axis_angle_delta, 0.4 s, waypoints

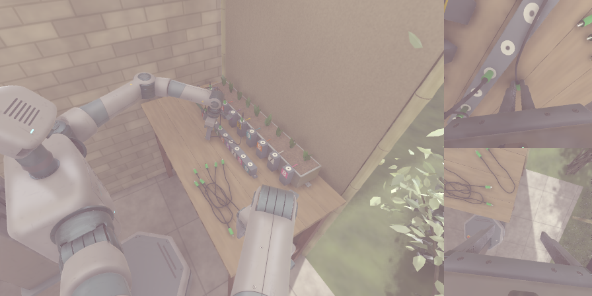R 407 -446 260, 0 0 -100, 0 -100 0, 128. L 683 235 18, -14 16 -98, -76 -65 0, 12. Base. Camera 219 -554 885, 40 56 -73, 81 -59 -1

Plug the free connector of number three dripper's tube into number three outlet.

right position: 0.0 0.0 0.0; rotation: -0.78 -0.54 0.32 0.1
left position: 0.9 0.7 5.6; rotation: -0.56 -0.79 0.25 20.8; gripper: 0.0
base: 0.0 0.0 0.0
